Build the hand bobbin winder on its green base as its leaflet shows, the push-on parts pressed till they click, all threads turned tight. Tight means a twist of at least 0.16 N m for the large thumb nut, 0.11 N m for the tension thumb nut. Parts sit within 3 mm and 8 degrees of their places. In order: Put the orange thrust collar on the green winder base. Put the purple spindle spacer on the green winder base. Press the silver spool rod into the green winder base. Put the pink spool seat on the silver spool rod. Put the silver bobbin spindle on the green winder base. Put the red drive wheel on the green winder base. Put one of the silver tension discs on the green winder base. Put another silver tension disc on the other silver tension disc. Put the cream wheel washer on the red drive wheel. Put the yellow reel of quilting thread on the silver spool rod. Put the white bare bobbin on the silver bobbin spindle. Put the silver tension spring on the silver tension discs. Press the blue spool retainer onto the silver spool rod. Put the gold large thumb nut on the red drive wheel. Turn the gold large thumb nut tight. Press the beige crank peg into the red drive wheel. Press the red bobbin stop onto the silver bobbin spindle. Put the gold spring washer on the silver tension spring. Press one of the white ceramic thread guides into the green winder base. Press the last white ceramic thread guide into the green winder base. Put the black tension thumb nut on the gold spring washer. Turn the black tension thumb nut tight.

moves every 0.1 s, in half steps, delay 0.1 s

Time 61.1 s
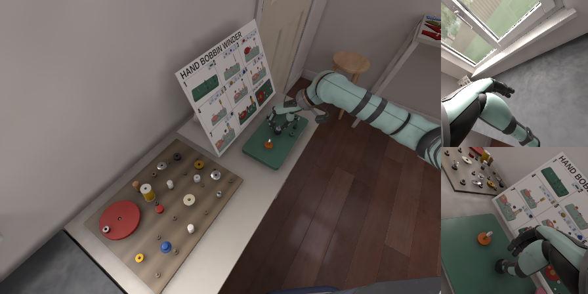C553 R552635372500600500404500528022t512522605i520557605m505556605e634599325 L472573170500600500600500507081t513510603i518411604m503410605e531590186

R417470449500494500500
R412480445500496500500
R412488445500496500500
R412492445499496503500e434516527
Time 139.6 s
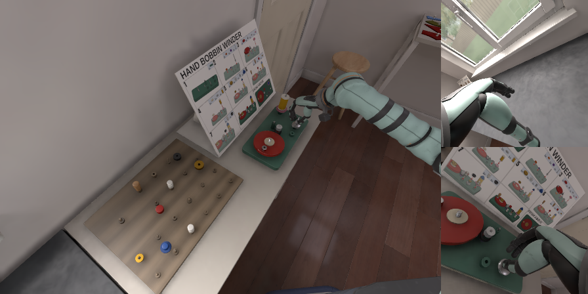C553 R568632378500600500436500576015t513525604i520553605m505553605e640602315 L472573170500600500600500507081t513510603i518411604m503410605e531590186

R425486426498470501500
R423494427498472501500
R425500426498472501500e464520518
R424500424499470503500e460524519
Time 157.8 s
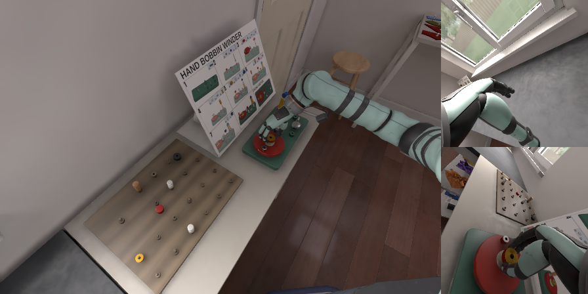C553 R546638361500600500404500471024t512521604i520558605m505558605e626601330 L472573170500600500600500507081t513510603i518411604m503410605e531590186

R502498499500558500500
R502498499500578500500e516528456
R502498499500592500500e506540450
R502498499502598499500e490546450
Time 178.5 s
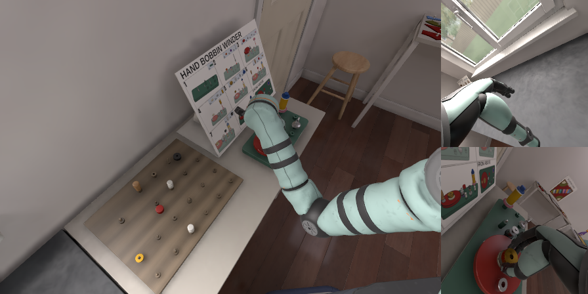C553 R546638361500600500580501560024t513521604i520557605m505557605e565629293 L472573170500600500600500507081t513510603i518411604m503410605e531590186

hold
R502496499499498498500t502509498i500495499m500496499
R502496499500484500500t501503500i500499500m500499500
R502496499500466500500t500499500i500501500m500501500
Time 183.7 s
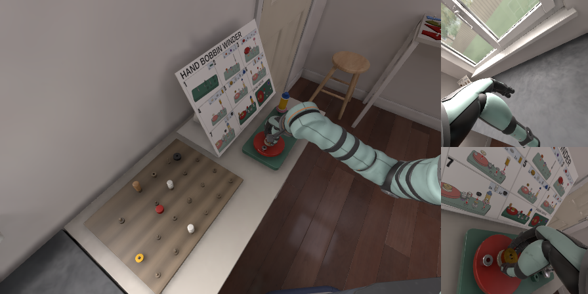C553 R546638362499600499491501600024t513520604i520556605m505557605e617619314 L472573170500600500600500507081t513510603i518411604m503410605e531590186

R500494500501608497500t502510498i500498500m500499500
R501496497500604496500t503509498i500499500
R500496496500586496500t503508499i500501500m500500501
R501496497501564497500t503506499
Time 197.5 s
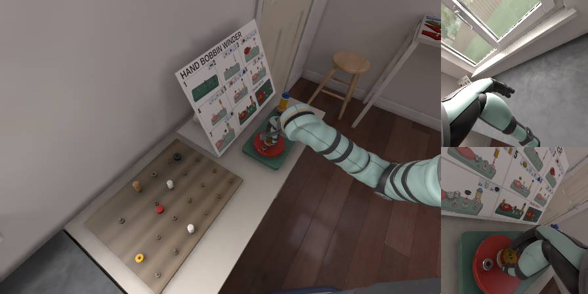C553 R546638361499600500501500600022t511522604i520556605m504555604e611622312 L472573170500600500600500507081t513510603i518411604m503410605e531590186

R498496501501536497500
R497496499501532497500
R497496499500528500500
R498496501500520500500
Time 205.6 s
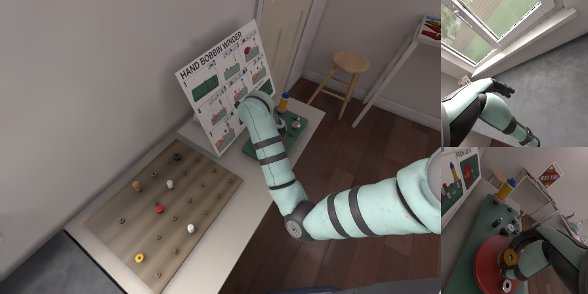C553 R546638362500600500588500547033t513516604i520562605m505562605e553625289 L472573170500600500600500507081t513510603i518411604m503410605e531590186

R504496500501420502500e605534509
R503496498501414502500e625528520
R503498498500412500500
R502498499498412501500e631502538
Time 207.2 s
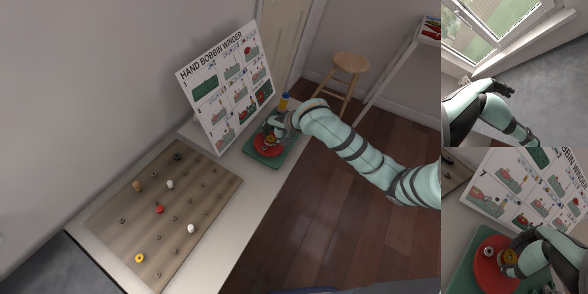C553 R546638361500600500450500587025t513520605i520558605m505557606e619620309 L472573170500600500600500507081t513510603i518411604m503410605e531590186

Rt502523492i498491497m500491495
Rt503531488i498486496m500487495
Rt503529488
R502496499501504502500t504530488i499486496m499486495
R502496499501518502500
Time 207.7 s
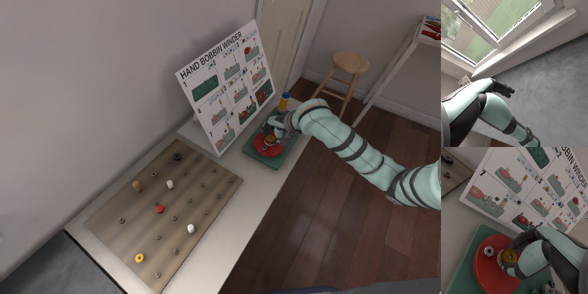C553 R546638361500600500451500587022t513522604i520557605m506557604e619621309 L472573170500600500600500507081t513510603i518411604m503410605e531590186

R500496500500532500500
R500496500500540500500
R500496500502544499500
R502496499502546499500e441522481
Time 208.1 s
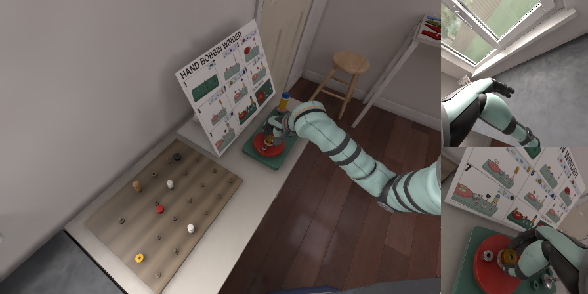C553 R546638361499600500470500595021t509522604i521556605m504556605e613625306 L472573170500600500600500507081t513510603i518411604m503410605e531590186

R502496499500546500500t510530488
R502496499500542500500
R502496499500538500500
R502496499500534500500t513530487i496487495
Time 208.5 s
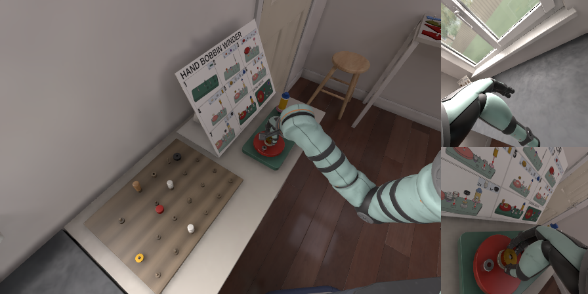C553 R546638361499600500502500600020t506523603i522555605m505556605e600629300 L472573170500600500600500507081t513510603i518411604m503410605e531590186

R500496500501530497500
R500496500501524497500t515529487i496486495
R499496498500516500500
Rt517529487m500489495
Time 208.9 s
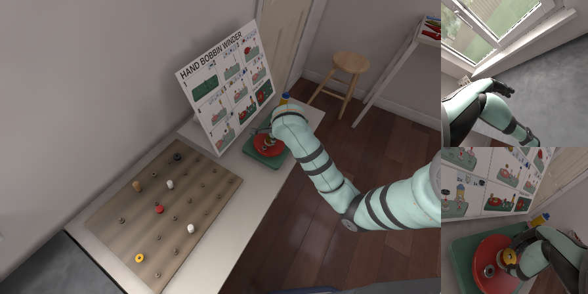C553 R546638361500600500524500597019t506524603i520556605m504554604e590631296 L472573170500600500600500507081t513510603i518411604m503410605e531590186

R497494499500504500500
hold
hold
R502496499500500500500
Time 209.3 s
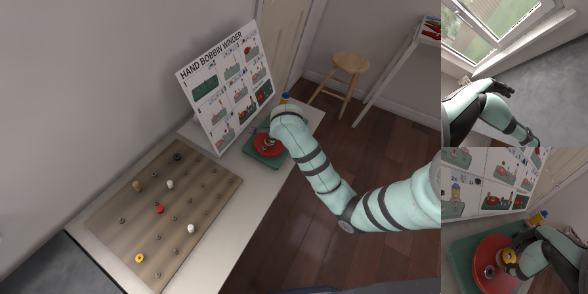C553 R546638361500600500527500596020t508523603i520557605m504554604e588631296 L473573170500600500600500507081t513510603i518411604m503410605e531590186

Rt516530487i497484495
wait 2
Rt512526490i497485495m500491496
Rt506511497i499494498m500496498
Rt499500500i501500500m500501500
Rt500499500i500501500
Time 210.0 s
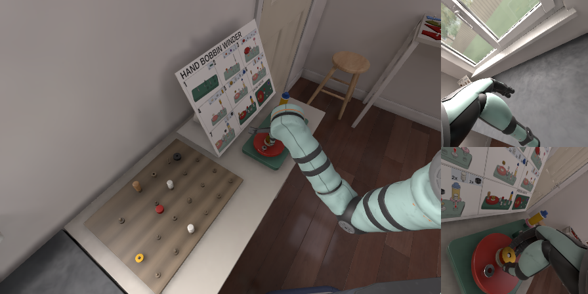C553 R547638361501600500527500596021t510523604i520558605m504554604e589631296 L472573170500600500600500507081t513510603i518411604m503410605e531590186

Rt501499500i500502500m500502500
Rt501498500i500502500m500502500
Rt502496500i500504500m500504500
Rt503495500m500506500
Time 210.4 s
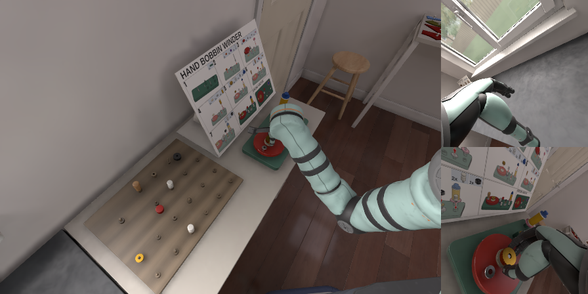C553 R546638361500600500527500596026t509520604i521560605m504557604e588631296 L472573170500600500600500507081t513510603i518411604m503410605e531590186

Rt503497500i499501500m501504500
hold
hold
R501498497t501501501m500500501
hold
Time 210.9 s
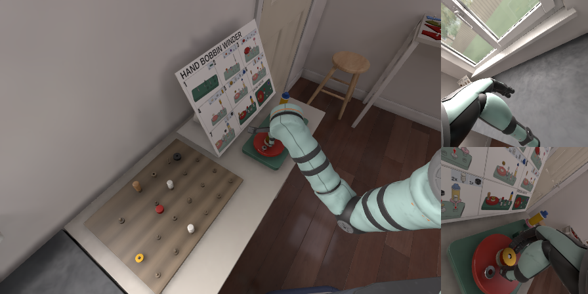C553 R546638361500600500527500596033t512516604i520562605m505562605e588631296 L472573170500600500600500507081t513510603i518411604m503410605e531590186

hold
hold
R500496500501484502500
R498494501501466502500
R500494500500444500500
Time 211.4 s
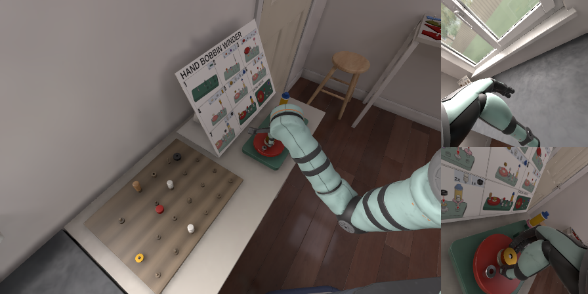C553 R546638361500600500522500597032t513517605i520562605m505562605e591631296 L472574170500600500600500507081t513510603i518411604m503410605e531590186

R502496499500422500500e616466548
R503496498499414503500
R503496498498412501500
R503496498498412501500
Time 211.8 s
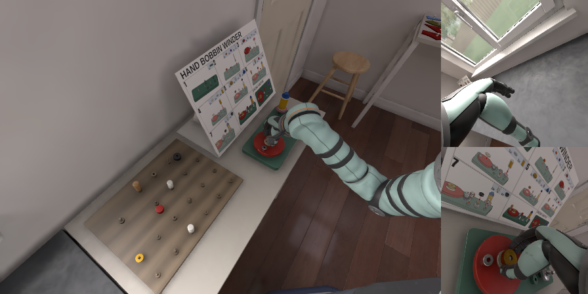C553 R546638362500600501470499595032t513517605i520562605m505562605e612625306 L472573170500600500600500507081t513510603i518411604m503410605e531590186

R503496498499412503500
R502496499499412503500e556440541
R502496499498412501500
R502496499498412501500e520450546
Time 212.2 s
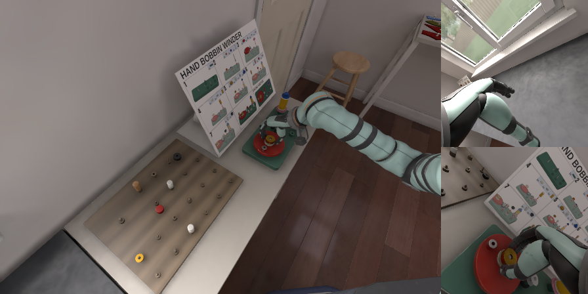C553 R546638361501600501417500556032t513517605i520562605m505562605e629611316 L472573170500600500600500507081t513510603i518411604m503410605e531590186

R503496501498416504500
R503494501499428503500
R502494499499446503500e485484530
R502494499498472501500
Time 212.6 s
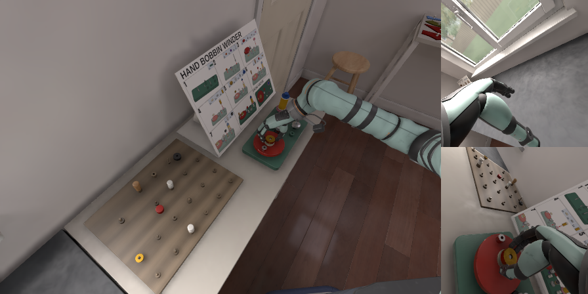C553 R546638361500600501400500497032t513517605i520562605m505562605e630601326 L472573170500600500600500507081t513510603i518411604m503410605e531590186

R502494499500492500500
hold
hold
hold
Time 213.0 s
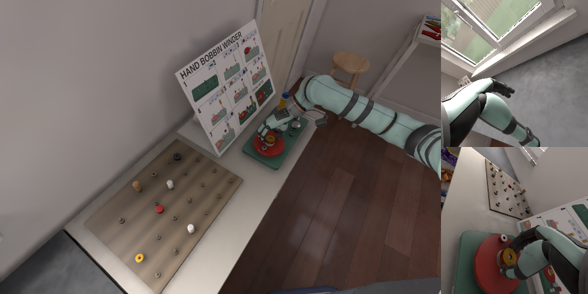C553 R546638362500600500401500484032t513517605i520562605m505562605e629601328 L472573170500600500600500507081t513510603i518411604m503410605e531590186

R501498497
R501500497
hold
hold
hold
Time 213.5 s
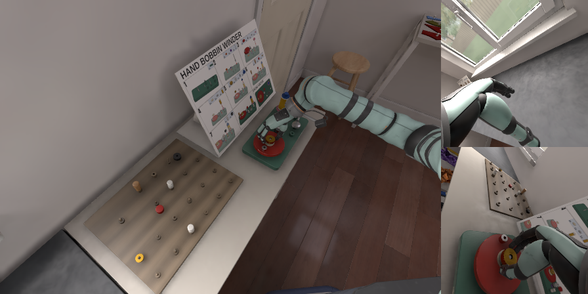C553 R546638361500600500401500484032t513517605i520562605m505562605e629601328 L472573170500600500600500507081t513510603i518411604m503410605e531590186

Rt500506500i500495500m500494500
Ri500489500m500489500
Rt500506500m500494500
Rt500503499i500500499m500499499
R503498498500502500500t501516496i499496498m500495497
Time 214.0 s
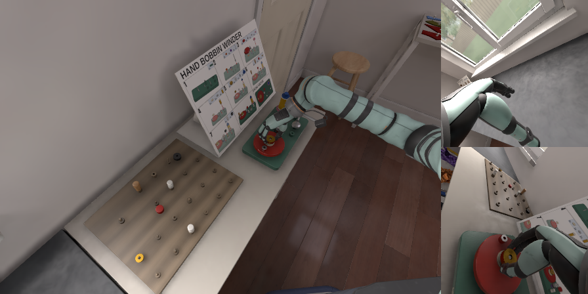C553 R545638361500600500401500484025t513519605i520556606m505556606e629601328 L472573170500600500600500507081t513510603i518411604m503410605e531590186

Rt503527490i498490496m500489494
R502496499t504533486i498485495m499484493
R502496499500504500500
R501494497500516500500i498484495
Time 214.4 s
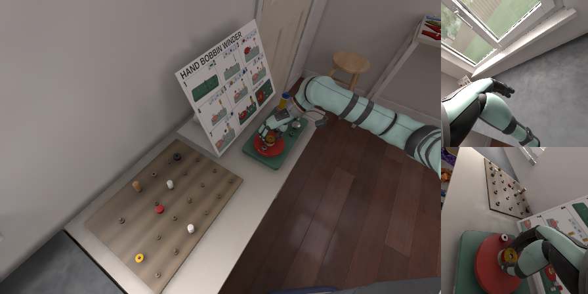C553 R546638361500600500401500486022t513522604i520557605m505556605e629601328 L472573170500600500600500507081t513510603i518411604m503410605e531590186

R501494497500530500500t503531487
R500496500501540502500
R500496500501544502500e507518475
R502496499500546500500
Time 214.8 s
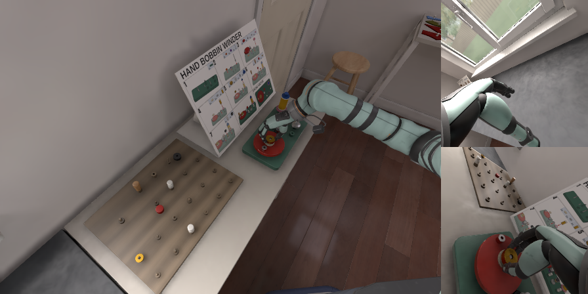C553 R546638361500600500400500510021t509523604i521556605m504556605e631602325 L472573170500600500600500507081t513510603i518411604m503410605e531590186

R500496500500546500500t510531486i497486495
R501496502500542500500e494522478
R502494499500538500500
R501494497502532499500t514530487i497485495
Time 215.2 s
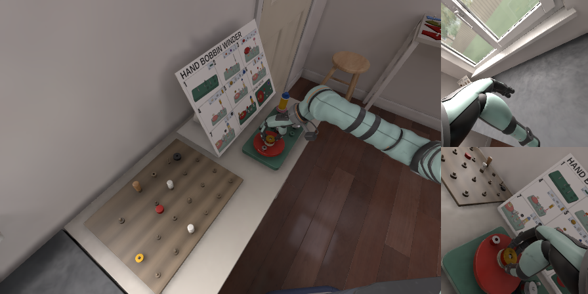C553 R546639362500600499409500542019t506524604i521556605m504554605e631606320 L472573170500600500600500507081t513510603i518411604m503410605e531590186

R500494496503528501500
R499494494500522500500i497483494m501489495
R498494492500516500500
Rt515529487
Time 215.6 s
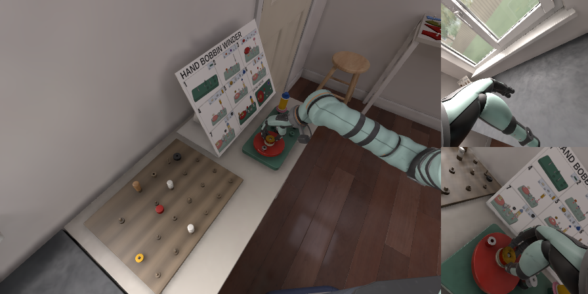C553 R546639362500600500419500558017t507525603i521557605m505552604e630610317 L472573171500600500600500507081t513510603i518411604m503410605e531590186

hold
hold
R501496497t516529487i496482494
R501496497500500500500
Rt515529486i497482493m499493497
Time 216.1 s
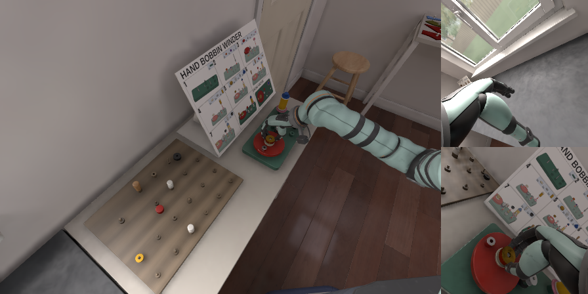C553 R547639363500600501420499560016t508525603i520557605m505550603e630610316 L473573171500600500600500507081t513510603i518411604m503410605e531590186

hold
Rt513526489i498483494
R495494491t506512496i499492498m500499499
Rt499499500i499500500m501503501
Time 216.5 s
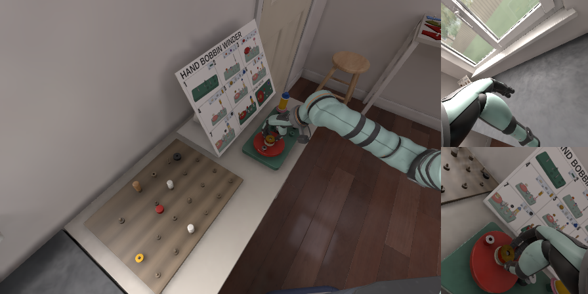C553 R547639363500600501420499560014t510526603i519558605m504548602e630610316 L473573171500600500600500507081t513510603i518411604m503410605e531590186

Rt500499500i500501500m501504501
Rt500498500i500501500m501504501
Rt501498500i500502500m501505501
Rt501497500i500503500m501505500
Rt503494500i500505500m500509501
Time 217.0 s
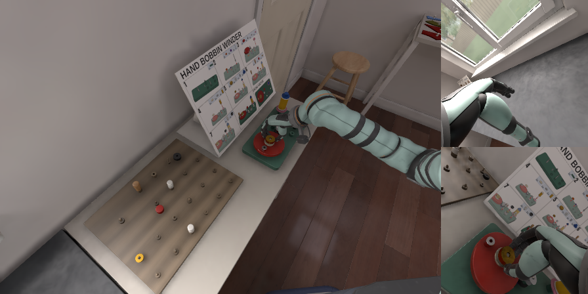C553 R546638363500600501420499560022t508522604i519560605m505553604e630610316 L472573170500600500600500507081t513510603i518411604m503410605e531590186

Rt505494500i501503500m500509501
Rt505495501i501500500
Rt502499501i501498500m500502501
hold
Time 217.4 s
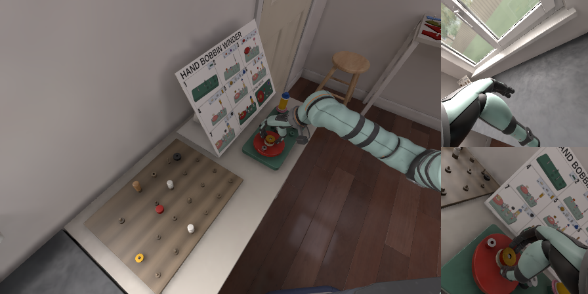C553 R546638362500600501420499560035t512515604i520564605m505562604e629610316 L472573170500600500600500507081t513510603i518411604m503410605e531590186

Rt500502500
Rm500499500
hold
Rt500499500i500501500m500501500
R500490496t500498500i500502500m500502500
R495478491
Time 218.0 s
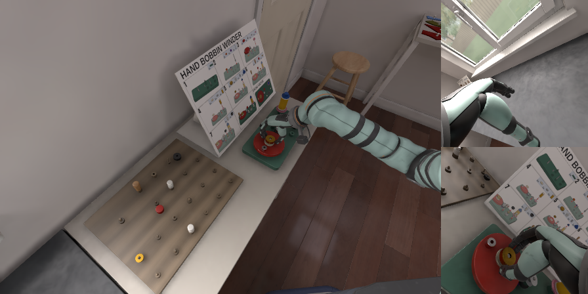C553 R546638362500600501420500560034t513516604i520562605m505563605e630610316 L472573170500600500600500507081t513510603i518411604m503410605e531590186

R475464485500498500500
R447452477498496501500
R425458470498494501500
R410474464500492500500
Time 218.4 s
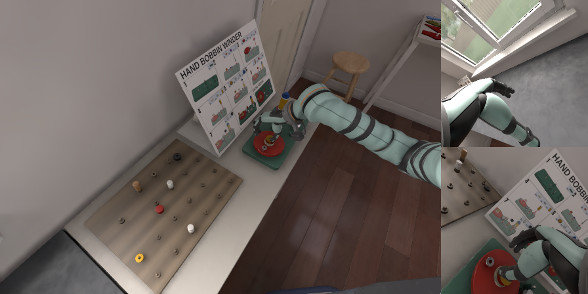C553 R538631358500600500419500558037t513515604i520564605m505564605e626609322 L472573170500600500600500507081t513510603i518411604m503410605e531590186

R402486460500492500500e413514534
R401494458500492500500e407518524
R401498458501492502500e406516518
R401498458501494502500e405512511
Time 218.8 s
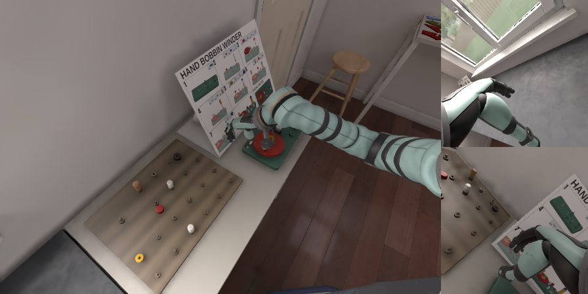C553 R516629349500600500416500553037t513515604i520564605m505564605e607611330 L472573170500600500600500507081t513510603i518411604m503410605e531590186

R402498460500492500500e402510506
R402498460498492501500
R400498459499492503500
R399498457499492503500
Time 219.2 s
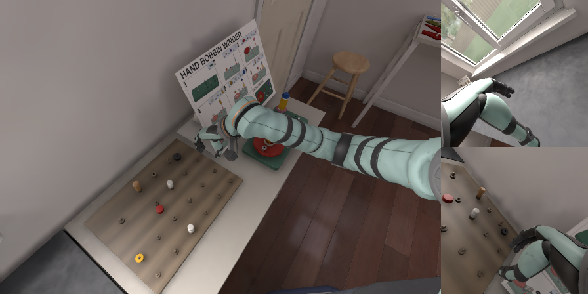C553 R493629340501600500413501549037t513515604i520564605m505564605e585613331 L472573170500600500600500507081t513510603i518411604m503410605e531590186

R401500458501492502500
R401500458501492502500
R403500457499492503500
R404500459499492503500
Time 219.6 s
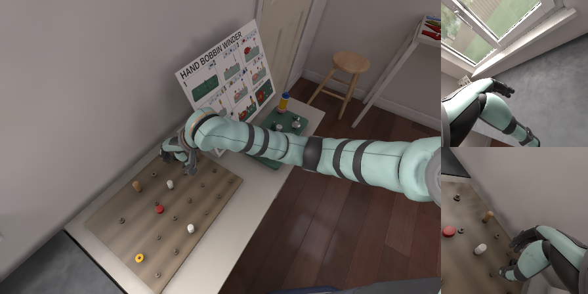C553 R471630330501600500410501544037t513515604i520564605m505564605e564611327 L472573170500600500600500507081t513510603i518411604m503410605e531590186

R408502461499492503500
R413504462499492503500
R428506468501494502500
R449508476501496502500
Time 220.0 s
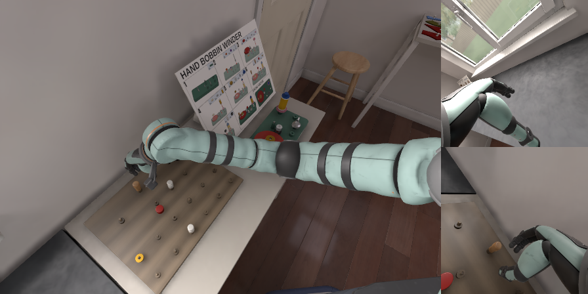C553 R451632322501600500408501539037t513515604i520564605m505564605e546607319 L472573170500600500600500507081t513510603i518411604m503410605e531590186

R473506486
R493500492499498503500
hold
hold
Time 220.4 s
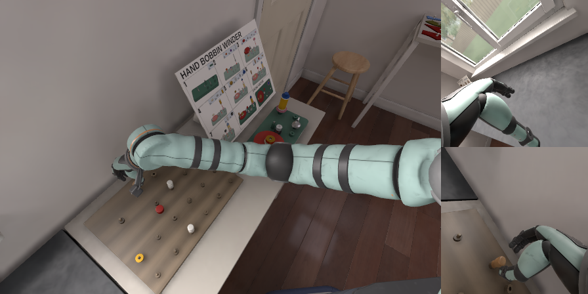C553 R445633319500600500407500537037t513515604i520564605m505564605e540604316 L472573170500600500600500507081t513510603i518411604m503410605e531590187

R502514499t500501500i500499500m500499500
R502530499t500505500i500495500m500495500
R503532501
R502524499i500498500m500499500
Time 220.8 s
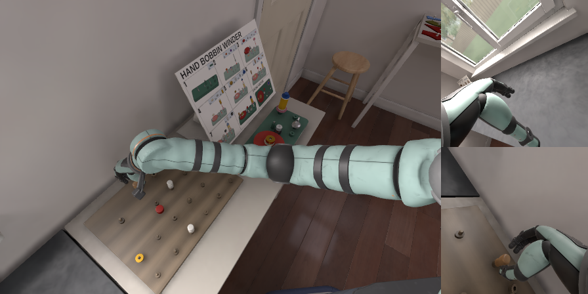C553 R445638319500600500407500537031t513517604i520561605m505561605e540605315 L472573170500600500600500507081t513510603i518411604m503410605e531590186

R503512498t500508499i499497499m500497499
Rt500501500i500499500m500499500
Rt500504499i500497499m500496499
Rt500497500i500500501m500500501
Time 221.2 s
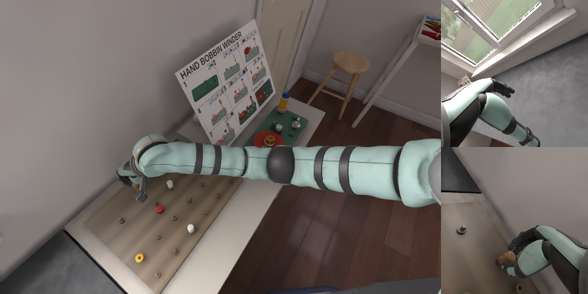C553 R445641320500600500407500537023t513522604i520558605m505558605e541606315 L472573170500600500600500507081t513510603i518411604m503410605e531590186

hold
hold
hold
R502494499
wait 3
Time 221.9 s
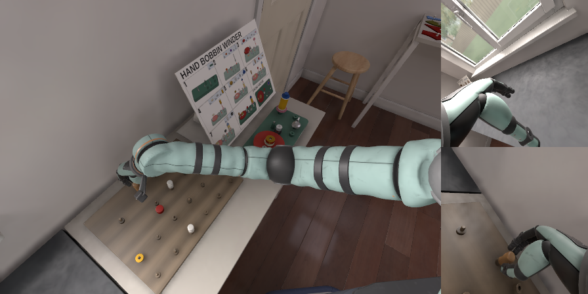C553 R445640320500600500407500537026t513520604i520558606m505559606e541606315 L472573170500600500600500507081t513510603i518411604m503410605e531590186

Rt500504501i500493500m500494500
Rt500510501
Rt500507500i500492499m500494499
Rt500506499m500495499
Rt500505499i500496499m500497499
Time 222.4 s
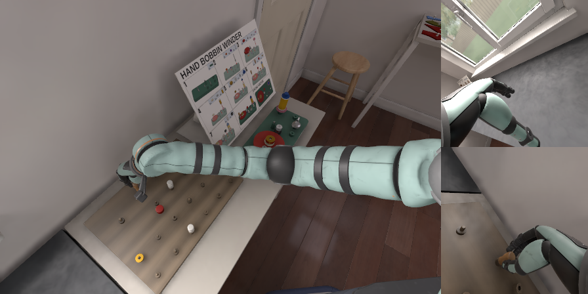C553 R445640320500600500407500537014t513526605i520551606m505553606e541606315 L472573170500600500600500507081t513510603i518411604m503410605e531590186

Rt501513496i499493498m500494498
Rt502520492i498490496m499492496
Rt502520492i498490496m499491496
Rt502520492i498489496m499490495
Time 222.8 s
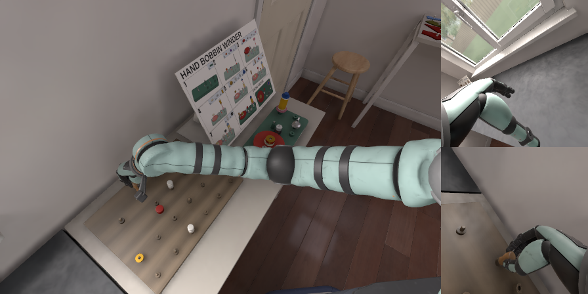C553 R445640320500600500407500537010t513528604i520550605m505552605e541606315 L472573170500600500600500507081t513510603i518411604m503410605e531590186

Rt502519493
hold
hold
R502486499
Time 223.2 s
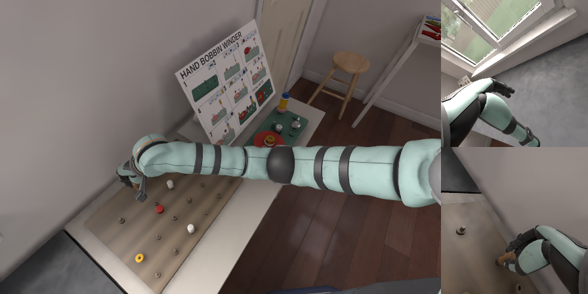C553 R445640320500600500407500537010t513528604i521549605m504551605e541606315 L472573170500600500600500507081t513510603i518411604m503410605e531590186

R502474499
R503460498
R509452499
R538452510500502500500
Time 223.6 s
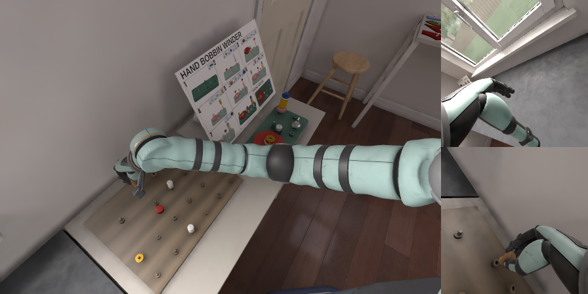C553 R445634320500600500407500537010t513528604i521549605m504551605e540605315 L472573170500600500600500507081t513510603i518411604m503410605e531590186

R570458522500506500500
R590470527500508500500
R596482530500508500500
R599492531499508498500
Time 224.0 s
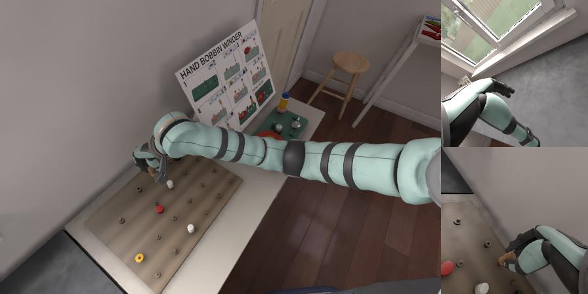C553 R461627325499600500409499541009t513528604i521549605m504551605e550608321 L472573170500600500600500507081t513510603i518411604m503410605e531590187

R599496531501510497500
R599496531501510497500
R599498531499510498500
R599498531499510498500
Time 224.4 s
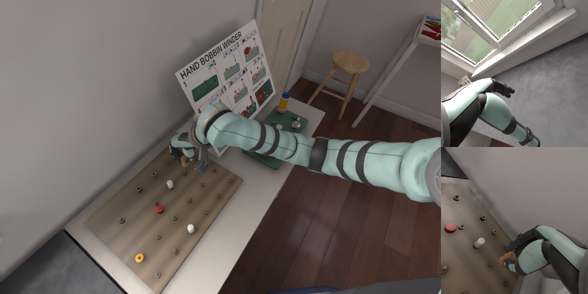C553 R482626333499600500412499547009t513528604i521549605m504551605e568613327 L472573170501600500600499507081t513510603i518411604m503410605e531590186

R599498531499510498500
R601498531501510497500
R600498530501510497500
R599498531499512498500
